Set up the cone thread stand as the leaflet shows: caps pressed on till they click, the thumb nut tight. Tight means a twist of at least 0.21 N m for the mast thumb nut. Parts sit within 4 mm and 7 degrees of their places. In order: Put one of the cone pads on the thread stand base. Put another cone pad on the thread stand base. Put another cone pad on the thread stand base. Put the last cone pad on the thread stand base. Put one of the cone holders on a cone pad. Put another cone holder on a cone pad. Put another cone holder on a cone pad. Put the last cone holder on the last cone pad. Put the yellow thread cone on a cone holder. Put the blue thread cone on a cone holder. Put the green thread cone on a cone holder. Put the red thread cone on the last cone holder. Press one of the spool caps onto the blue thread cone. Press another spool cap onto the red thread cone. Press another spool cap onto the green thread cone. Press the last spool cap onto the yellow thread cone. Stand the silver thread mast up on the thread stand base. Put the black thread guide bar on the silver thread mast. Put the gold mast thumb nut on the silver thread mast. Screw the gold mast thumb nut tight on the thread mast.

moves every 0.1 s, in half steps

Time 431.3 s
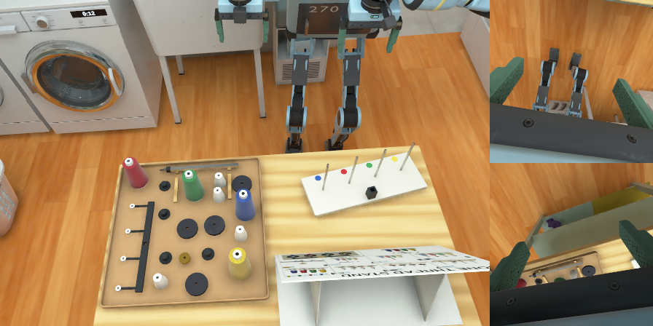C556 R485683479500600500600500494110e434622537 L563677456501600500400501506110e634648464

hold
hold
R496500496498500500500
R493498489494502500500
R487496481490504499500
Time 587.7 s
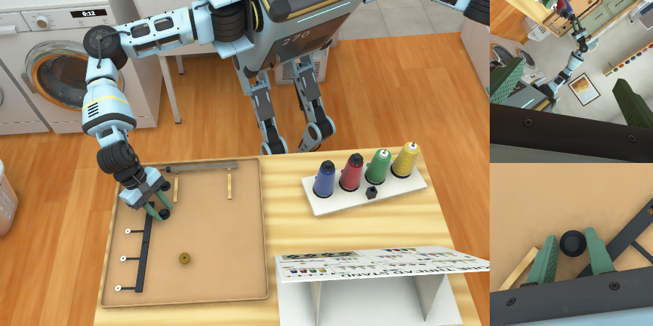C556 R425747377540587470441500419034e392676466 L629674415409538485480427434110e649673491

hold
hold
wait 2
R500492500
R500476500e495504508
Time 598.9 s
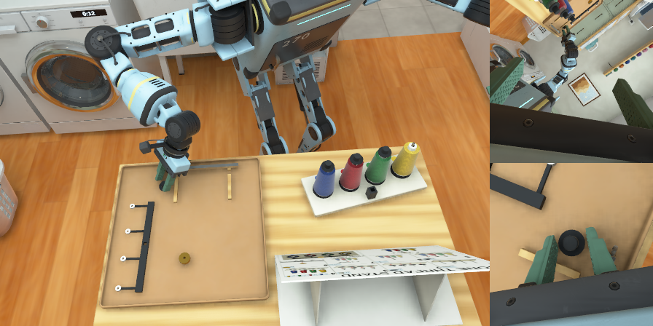C556 R420747401458586472444500583036e391678469 L629674415409538485480427434110e649674491

R500500500500500500464
hold
hold
hold
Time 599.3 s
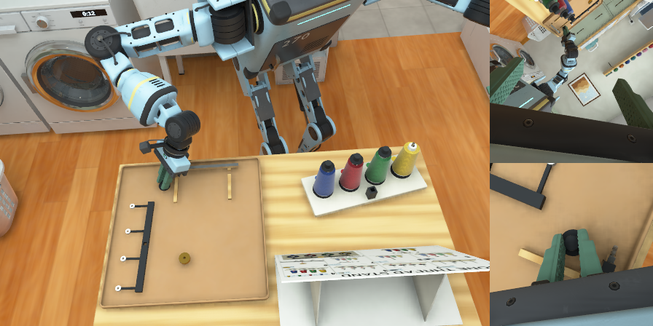C556 R420747401458586472444500583017e391678469 L629674415409538485480427434110e649674491

R500498500
R500486500e502508506
R500470500
R500466500
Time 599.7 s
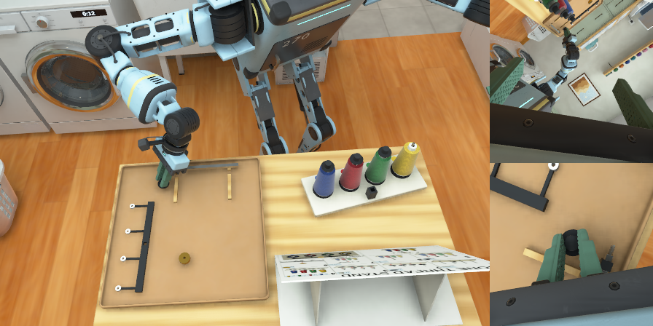C556 R420743401458586472444500583017e391679470 L629674415409538485480427434110e649674491

R500470498
R500482498
hold
hold
hold
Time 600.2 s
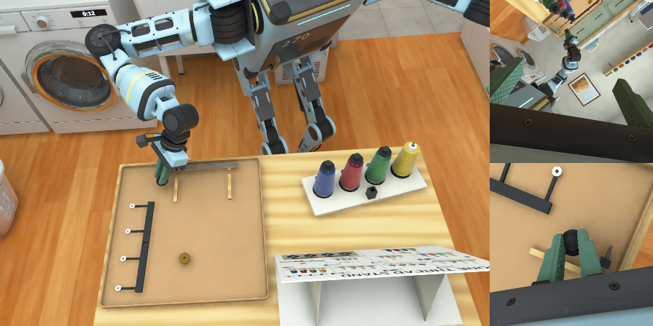C556 R420740401458586472444500583017e391679471 L629674415409538485480427434110e649674491

R510472499500496500500
R524448498500488500500
R556448496500484500500
R585462493500482500500
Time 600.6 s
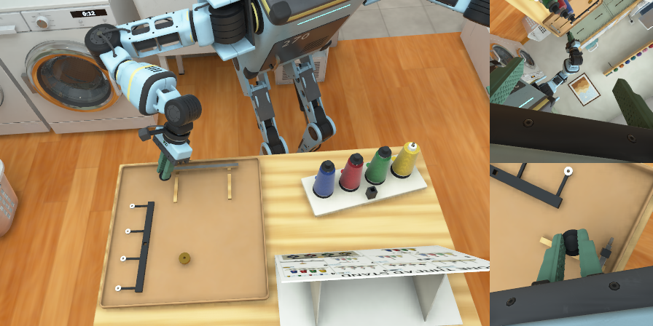C556 R426732401461586469438500579017e391678469 L629674415409538485480427434110e649674491

R601470490502480500500
R605474492502480500500
R605476492500482500500
R603476492500482500500
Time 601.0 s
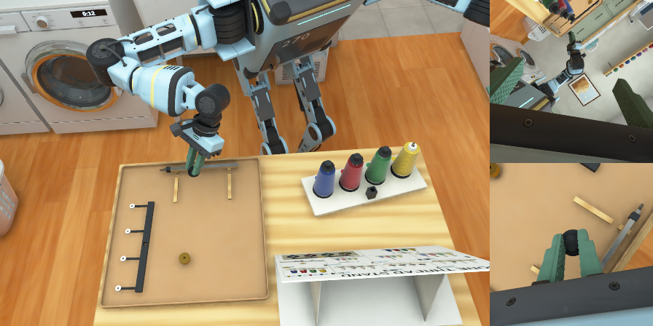C556 R449726399465587464427500569017e398676450 L629674415409538485480427434110e649674491

R603476492500480500500
R605476492500480500500e563478409
R603478492500482500500e571470413
R605476492500482500500
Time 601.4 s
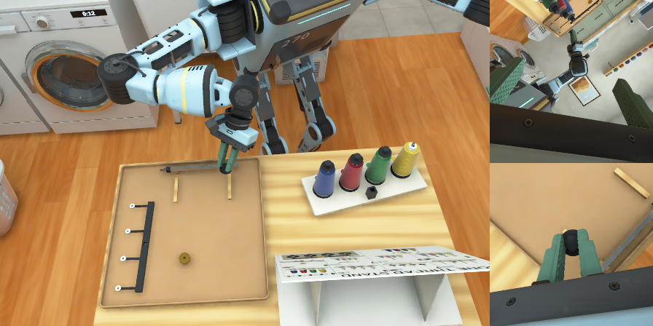C556 R472720397471587459418500558017e412671430 L629674415409538485480427435110e649674491

R605478494500482500500
R605476496500480500500
R604476498500480500500
R604476502500480498500e590472453 Le500500498
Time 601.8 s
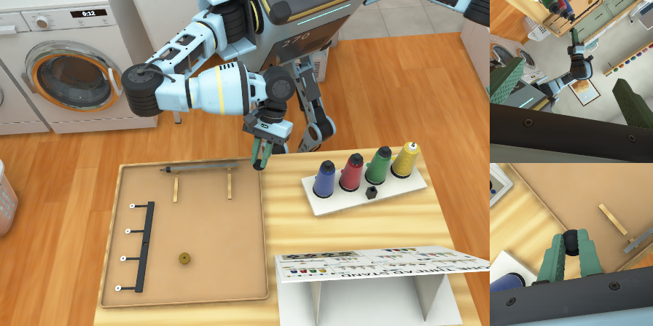C556 R495715396477587456411499545017e431666416 L629674415409538485480427434110e649674491

R606476504500480498500e593468461
R604476508500482500500e595460469
R605476512498482500500e596458475
R603474514498480500500e592464483
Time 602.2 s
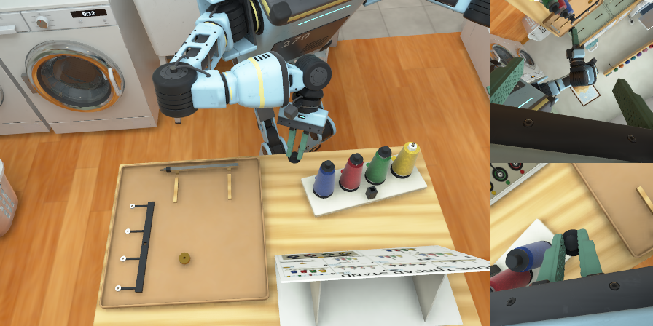C556 R518710398483586453405500532017e452658408 L629673415409538485480427435110e649674491

R603478518500480500500e593474489
R603478520500480498500e593480495
R605476522500480498500e590484499
R603476522500482500500e590482505
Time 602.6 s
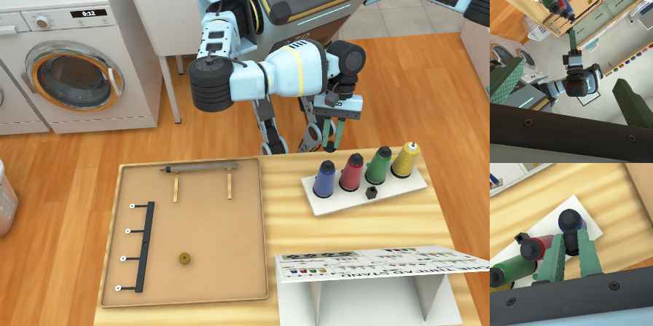C556 R540705402491587451402500518017e472653407 L629674415409538485480427434110e649674491

R602478524500482500500
R602476524500480498500
R604476524500480498500
R604476524498480500500
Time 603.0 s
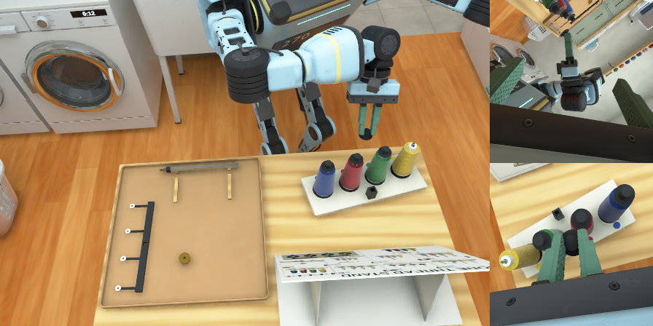C556 R563700407498587451400500504017e491650410 L629674415409538485480427434110e649674491

R602478524498480500500
R601484522498480500500
R595512521500476498500e566506527
R581540518500474498500
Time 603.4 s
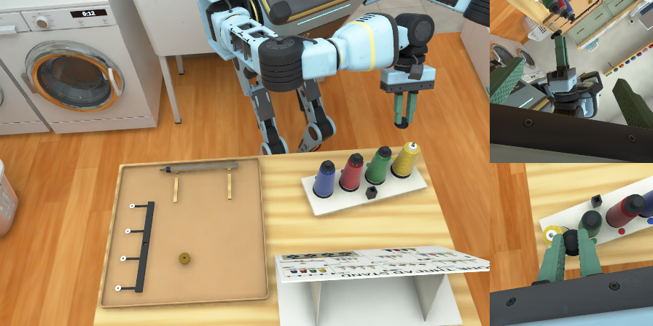C556 R584698413505587451401499488017e509650416 L629674415409538485480427434110e649674491

R551556512500478498500
R520556504500484500500
R504536500
hold
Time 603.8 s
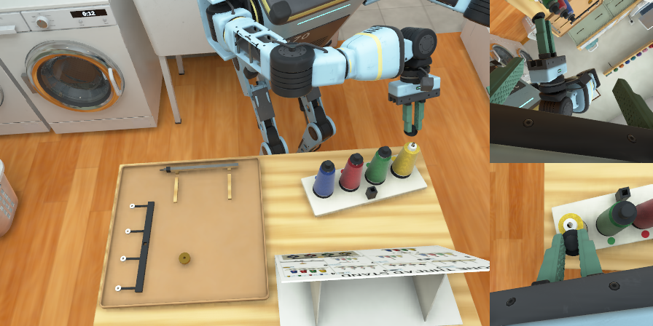C556 R592708414511587452403500476017e513655417 L629674415409538485480427434110e649674491

hold
hold
R504500480500500498500
R509502463502500498500
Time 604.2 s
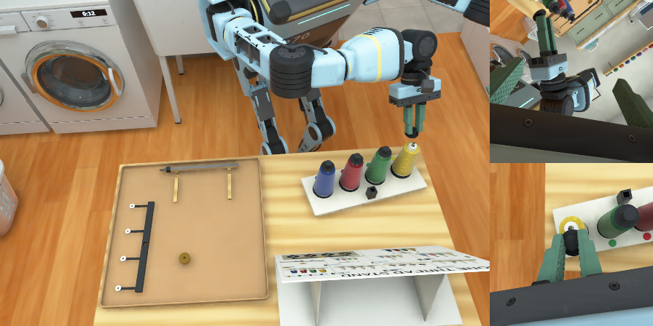C556 R592708411512587452403500476017e512656417 L629674415409538485480427434110e649674491

R509510465504500498500
R506518478
R503522490
R500522498
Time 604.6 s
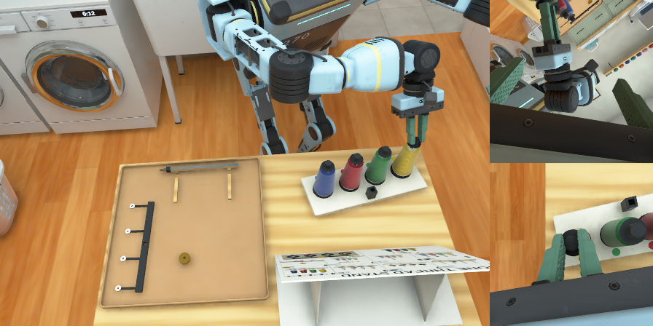C556 R593712407513587453403501476017e512658416 L629674415409538485480427434110e649674491

R500522502
R500526500
R500526500
R500532500
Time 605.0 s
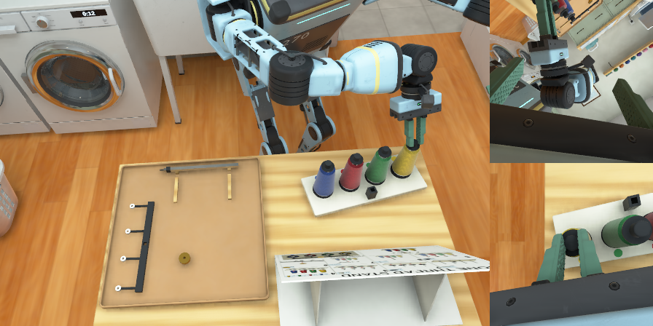C556 R593714407513587452403502477017e512660416 L629673416409538485480427435110e649674491

R500534500
hold
hold
hold
R500514498
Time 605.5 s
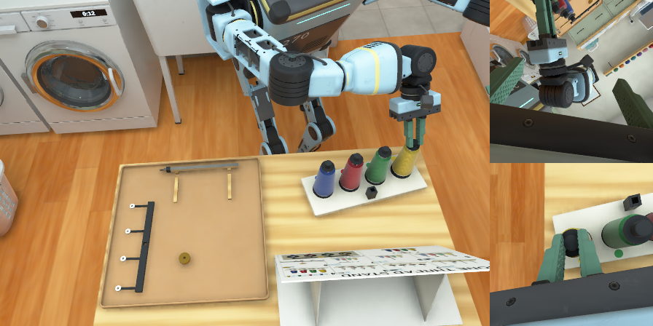C556 R593715408513586452403502477017e512661416 L629674416409538485480427434110e649674491

R500502498
R500498500
hold
hold
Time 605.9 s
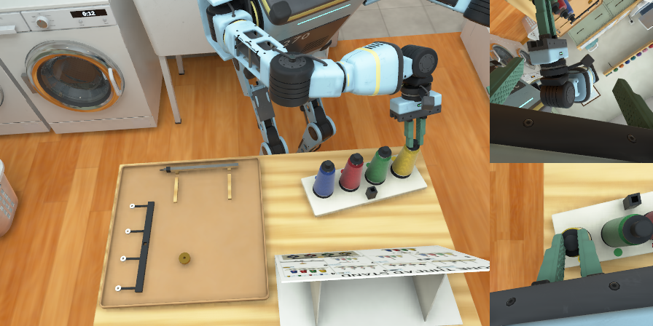C556 R593715408513587453403501476017e512661415 L629674415409538485480427434110e649674491

R500498498500500500517
hold
R500500500
hold
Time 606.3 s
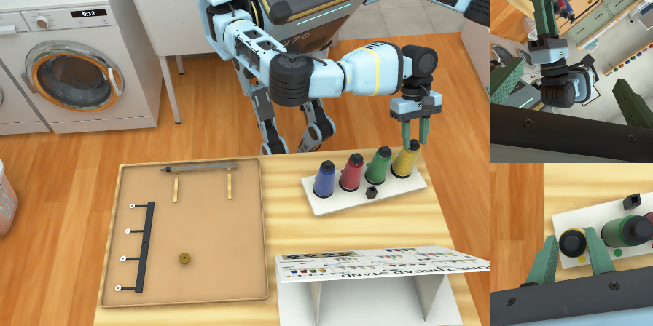C556 R593715407513587453403502476034e512661415 L629674415409538485480427434110e649674491

R493492511500500500487
R484474531502502500500
R459472535506510498500e473476492
R422490526514520497500e444488476
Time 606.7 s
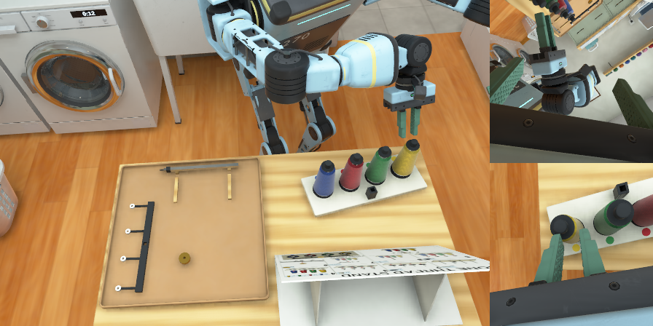C556 R587711413511589455402503481021e510657415 L629674415409538485481427434110e649674491

R397508510518528497500e422504466
R389518503520532498500e410514465
R387522503522532498500e406518469
R389522503522532498500e400518474
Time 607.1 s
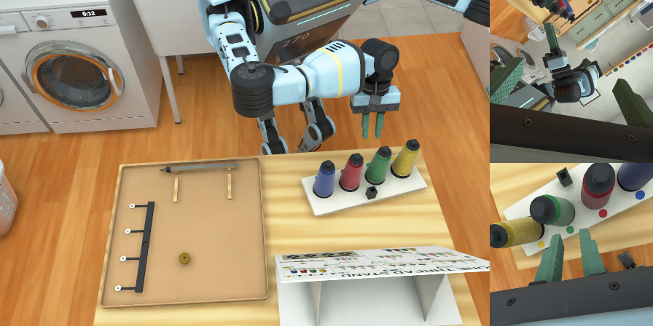C556 R563714414505594467400507504021e491659408 L629674415409538485481427434110e649674491

R387522503522532498500e393522480
R389522503522532498500e393522488
R389522503522532498500e388524495
R389520503522532498500e387520505
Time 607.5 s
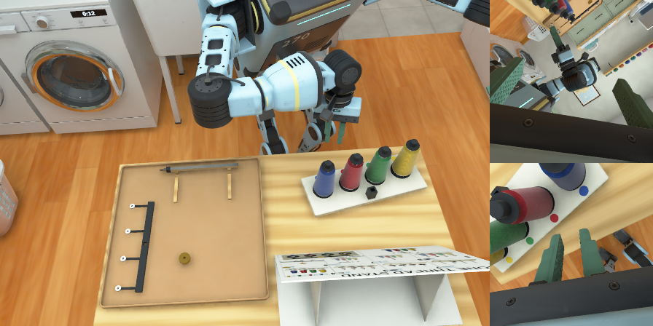C556 R540718415502598481404507528021e468664405 L629674415409538485481427434110e649674491

R389520503520532496500
R391520504520532496500
R393518504520532496500
R394520502521532494500
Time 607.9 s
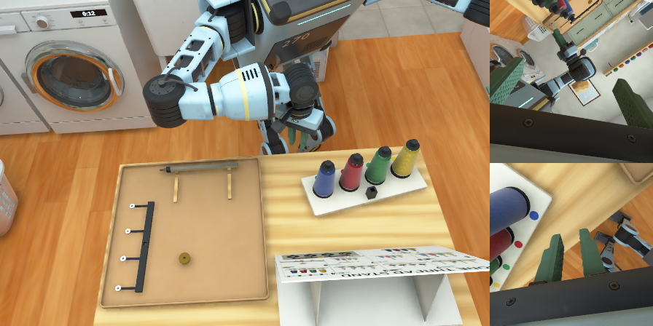C556 R516722415503600496414505551021e442669410 L629674415409538485481427434110e649674491

R396518502519530491500
R396518502517530489500
R398518502515530487500
R398518502513530485500
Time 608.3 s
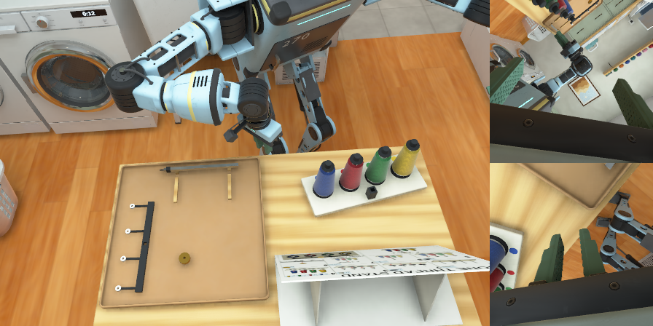C556 R493726416512599506429505570021e415674427 L629674415409538485481427434110e649674491

R400516500513530485500
R398516498513532483500
R398518498511532483500
R398518498509530483500e445504618
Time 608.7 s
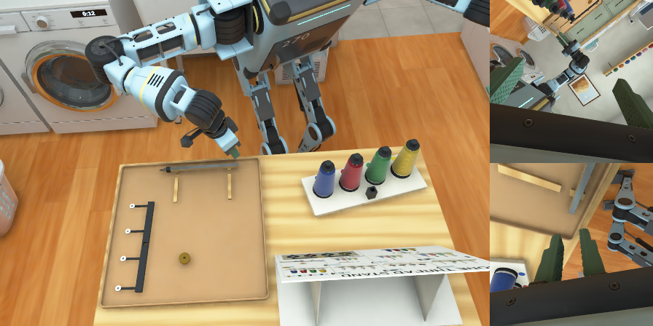C556 R471730416527596510448506585021e397674453 L629674415409538485481427434110e649674491

R398516498509530483500
R402516498509530483500
R400518496511532483500
R400518496512532481500e488506577
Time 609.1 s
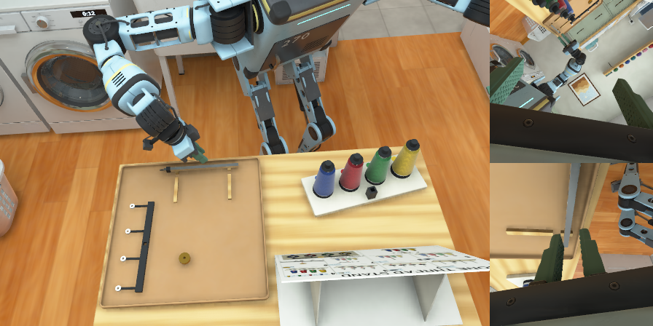C556 R449733415542590509470505595021e390674475 L629674415409538485481427434110e649674491

R398516496510532481500e495512562
R398516496509530483500e496510552
R408514497509528485500e499512532
R428512494507522489500
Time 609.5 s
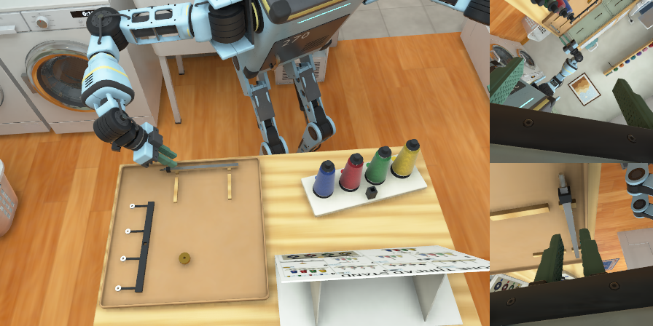C556 R430736414554584504489502599021e389677487 L629673415409538485480427435110e649673491

R452512498507514492500
R480500498
R496502500500502500500
R500500500
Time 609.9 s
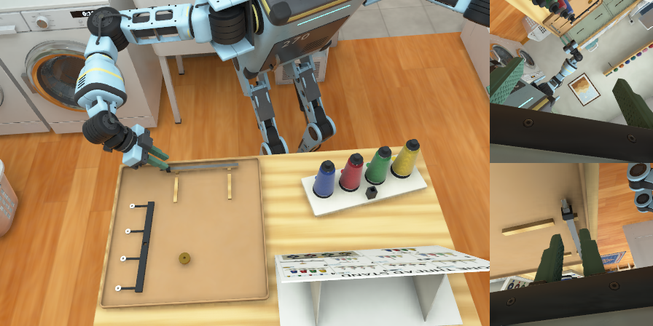C556 R424737414558582502496500600021e389677488 L629674415409538485480427434110e649674491

hold
R512504501
R536514501
R556524500500502500500e501506490
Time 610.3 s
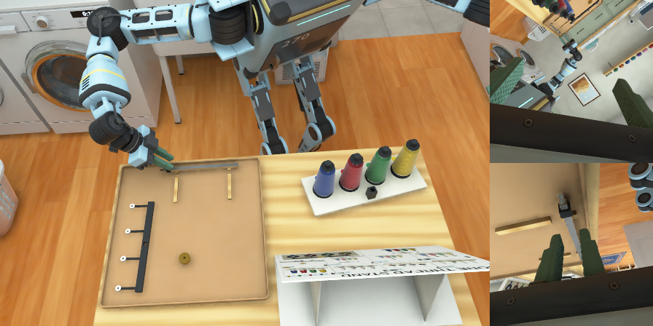C556 R429739414557582502496500600021e389677487 L629674415409538485480427434110e649674491

R568530501500504500500e499506490
R556534502e501504488
R528534502e501502484
R506530502
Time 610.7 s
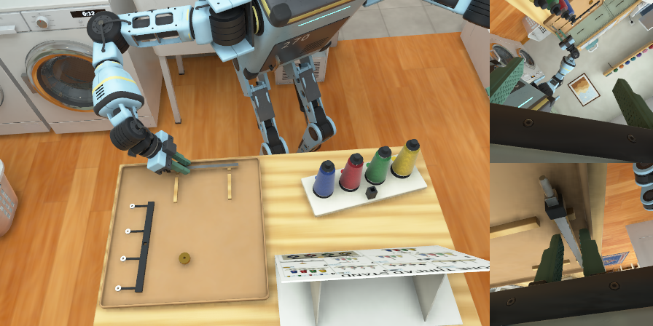C556 R438747414557582501498500600021e389678484 L629674415409538485481427434110e649675491

hold
hold
R500500500
R500500500500500500479
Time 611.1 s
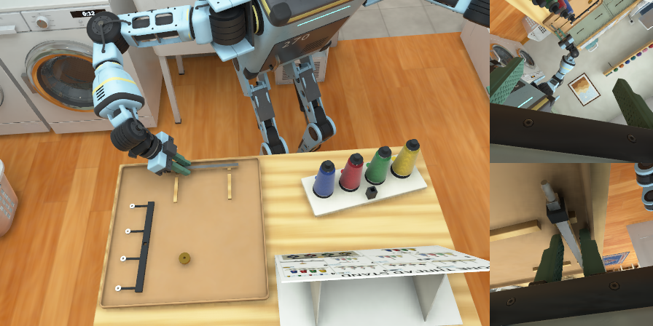C556 R438747414558582501498500600021e389678484 L629674415409538485480427434110e649675491

hold
hold
hold
R500492500
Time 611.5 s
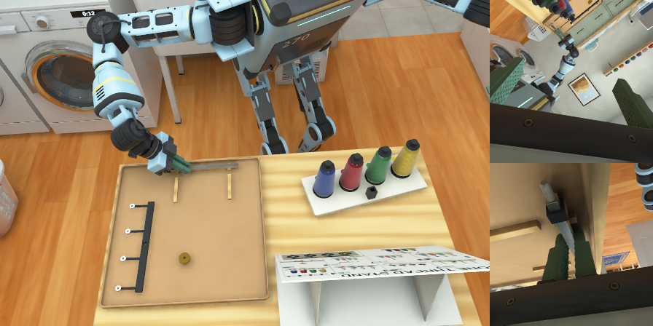C556 R438747414558582501498500600009e389678484 L629674415409538485480427434110e649675491

R500478500
R500468500
R500466500
R500474500
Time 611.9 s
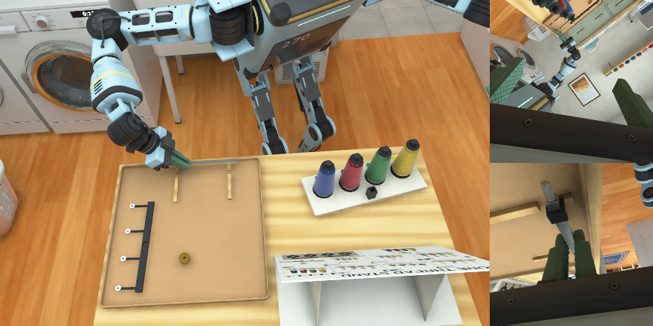C556 R438741414557582501498500600009e389677486 L629674415409538485480427434110e649675491

R500488500
hold
hold
R524486496496494506500e501504490
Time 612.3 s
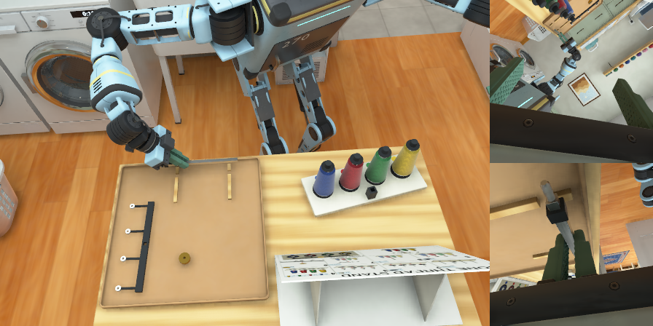C556 R439740414557582501498500600009e389677486 L629674415409538485480427434110e649675491

R551470492489486511500
R573458488485480517500
R583452486482476519500
R587448485482476519500
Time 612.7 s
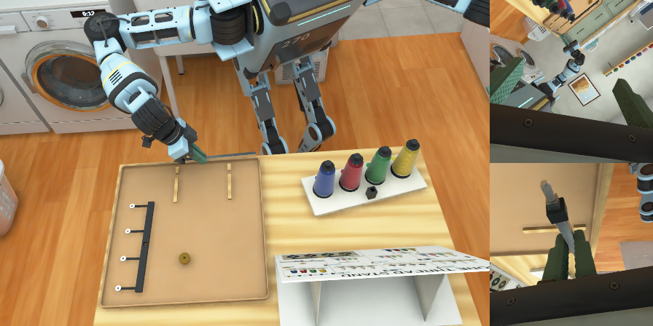C556 R455731412546589499481510598009e389675479 L629674415409538485480427434110e649675491

R587446485480476519500
R587446485480474519500
R587448485482474519500
R590448483482474519500
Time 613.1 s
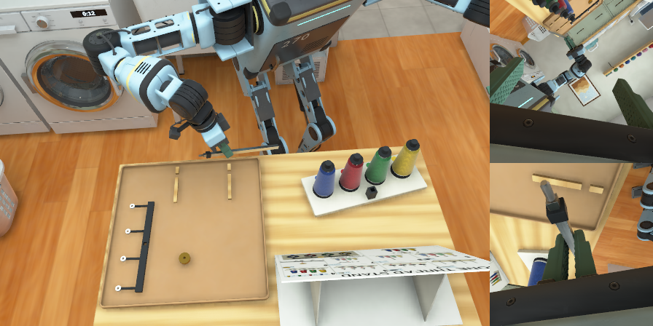C556 R474719408533594494461519590009e394674460 L629674415409538485480427434110e649675491

R590446483480476519500
R588446483480476521500e567488383
R590446483480474521500e579478386 Le500496500
R590446481480474519500e591470393
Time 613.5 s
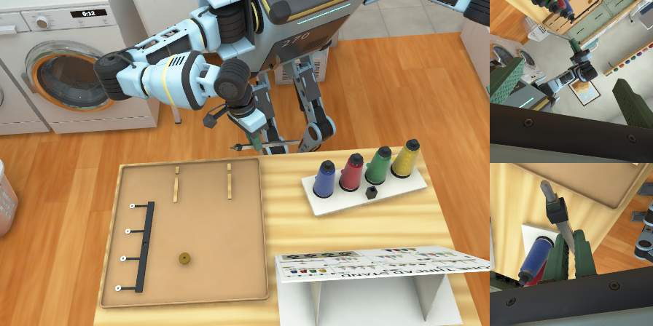C556 R493708405520597485442524578009e408671435 L629674415409538485480427434110e649674491

R588446481480476521500e602468404
R590446483482476521500e609462414
R592444483480476519500
R590444483480474519500
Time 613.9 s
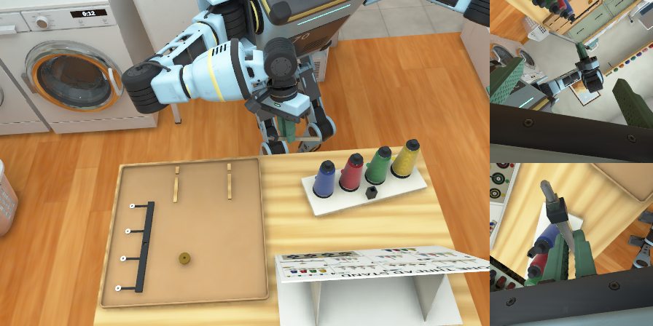C556 R513696401509596475425523562009e431663416 L629674415409538485480427434110e649674491

R588446483480474521500
R590444481480476521500e612436473
R590444481480476519500e605424490
R590442481480476519500e600420504
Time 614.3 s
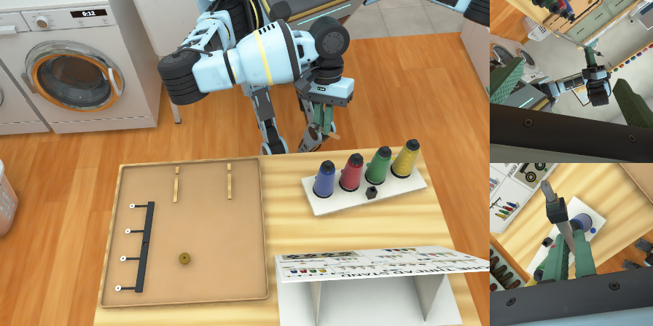C556 R532684397500593463412518544009e455650410 L629674415409538485480427434110e649674491

R590446481480476519500e601430512
R590448481480474519500
R586456483479474518500
R577470484479474516500
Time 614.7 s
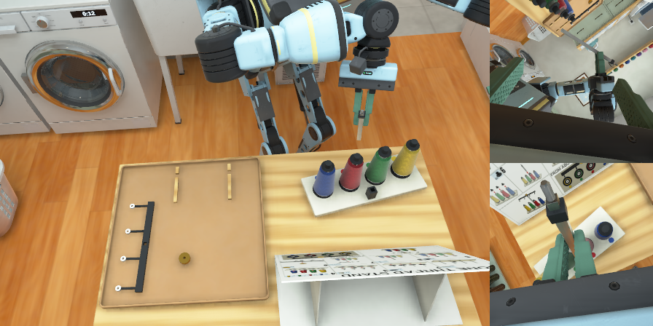C556 R552673393496586449403509524009e476638412 L629674415409538485480427434110e649674491

R567488485477474514500
R557506486477472510500
R549524488477472508500
R539544489475472506500
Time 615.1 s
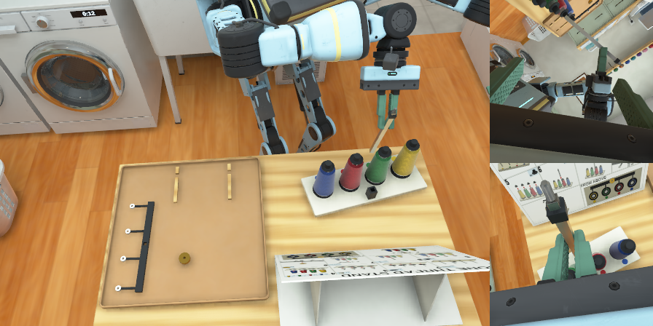C556 R564676390501575434400504503009e487638414 L629674415409538485480427434110e649674491

R531560492476472504500
R521578494476470502500e495528486
R512586495478472500500
R506576498482476499500
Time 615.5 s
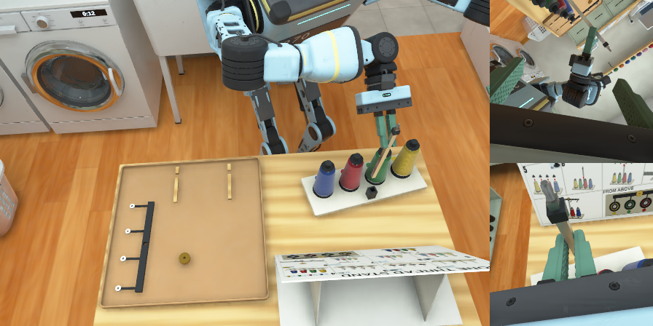C556 R568693389514563423402501482009e487644411 L629674415409538485480427434110e649674491

R504560500486482499500
R502532500492490499500
hold
hold
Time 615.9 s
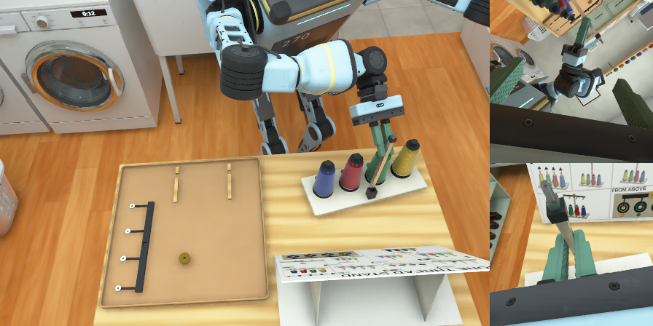C556 R568699389520558421403500476009e486648410 L629674415409538485480427434110e649674491

R502504494
R505508490
R505516492
R502518498
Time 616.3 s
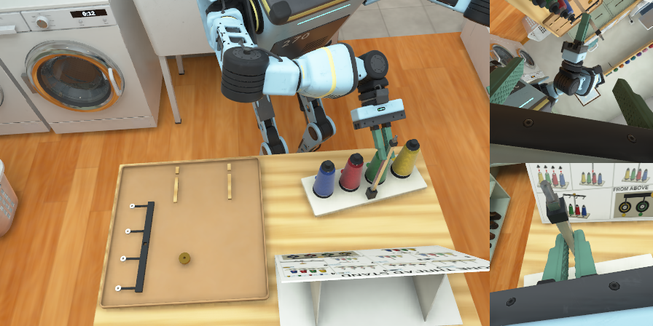C556 R569701387520559421403500476009e487649409 L629674415409538485480427434110e649674491

R500512500
hold
hold
hold
R498518500
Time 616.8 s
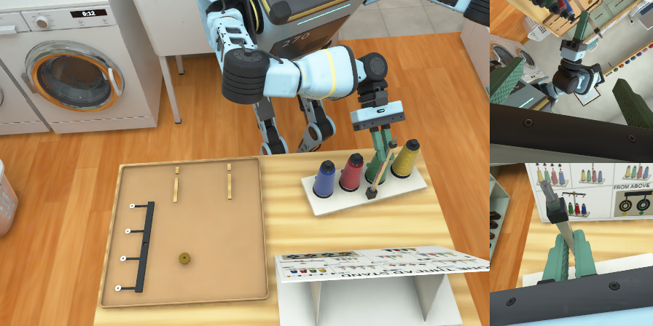C556 R569702387520558421403501476009e487650409 L629674415409538485480427434110e649674491

R496536500e502514496
R498538500500500498500e504516496
R498526500e504510498
R500514502
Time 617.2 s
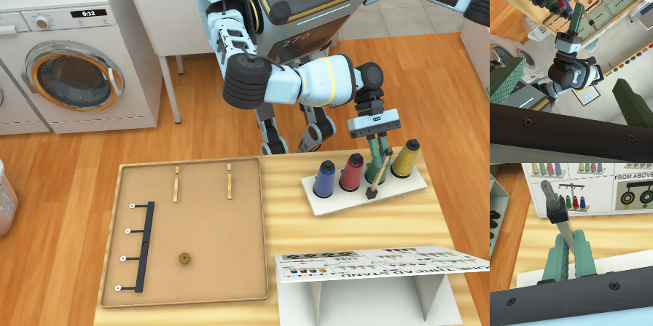C556 R568710387520558421403502476009e488653408 L629674415409538485480427434110e649674491

hold
R500502500
hold
R500502500500500500525
hold
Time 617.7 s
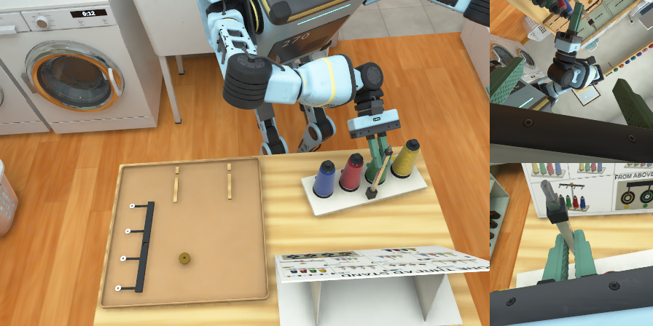C556 R569710387520558421403501476010e488654408 L629674415409538485480427434110e649674491

hold
hold
R500496504
R495482518
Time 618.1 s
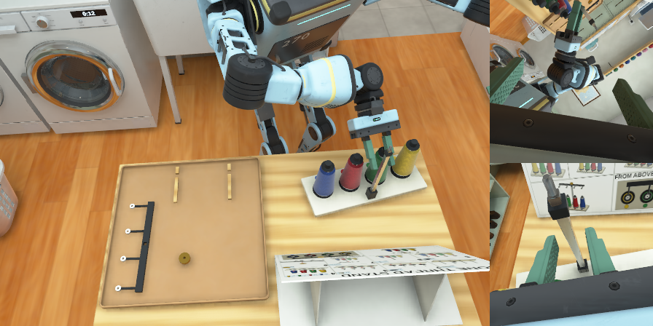C556 R568710388520558421403501476034e488654408 L629674415409538485480427434110e649674491

R491466535
R489460541
R489464537
R494478522
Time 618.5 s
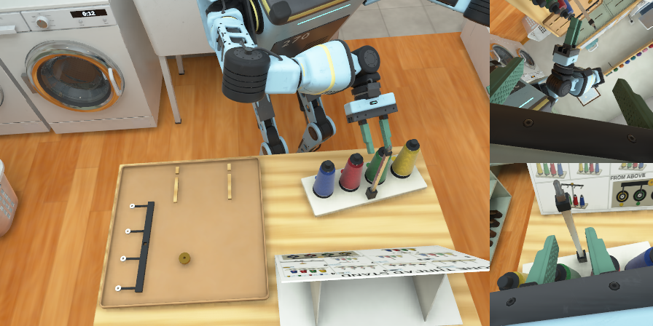C556 R566702395520558421403501476034e487649409 L629674415409538485480427434110e649674491

hold
hold
hold
hold
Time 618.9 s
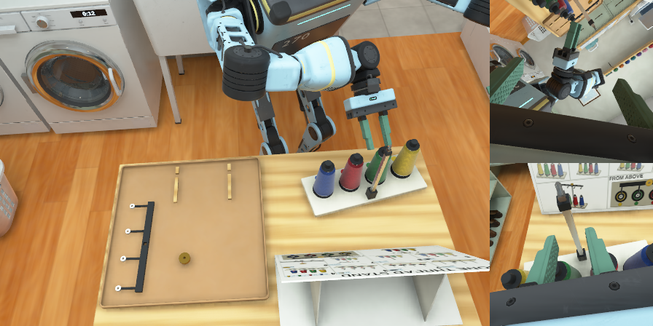C556 R566701396520558421403501476034e488649410 L629674415409538485480427434110e649674491

R504500500 B499498501
R508500503500502500500 B499495502
R508500503 B498492504
R508500501500502500500 B498490504
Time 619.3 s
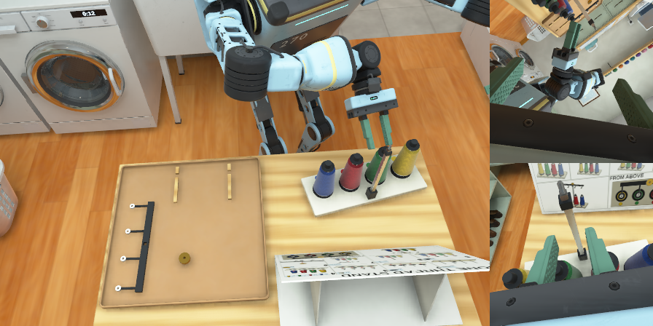C556 R567701396520558421403501476034e488649409 L628674416409538484481427434110e647674491

R508500501 B498490504
B499493503
R504500500
hold
